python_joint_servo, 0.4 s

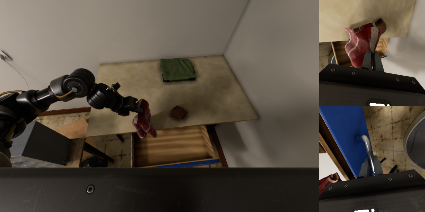R joints -19 12 -72 72 56 -14 118, 186 -103 728, 71 8 -70, -70 -8 -71, 12. L joints 54 39 -66 122 -66 -25 151, 440 99 1069, 18 -54 -82, -11 -84 53, 8. Torso joints 945. Base. Head 0 58. Camera 121 1 1626, 53 0 -85, 0 -100 0
right.servo_j([-0.326, 0.212, -1.260, 1.248, 0.974, -0.252, 2.053])
right.gripper.move(0.012)
left.servo_j([0.936, 0.679, -1.158, 2.136, -1.157, -0.428, 2.640])
left.gripper.move(0.008)
torso.move(0.945)
base.move(0.000, 0.000, 0.000)
head.move(-0.001, 1.014)

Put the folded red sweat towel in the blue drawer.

right.servo_j([-0.263, 0.238, -1.449, 1.223, 1.084, -0.341, 2.154])
right.gripper.move(0.000)
left.servo_j([0.935, 0.680, -1.158, 2.144, -1.156, -0.431, 2.641])
left.gripper.move(0.004)
head.move(0.001, 1.013)
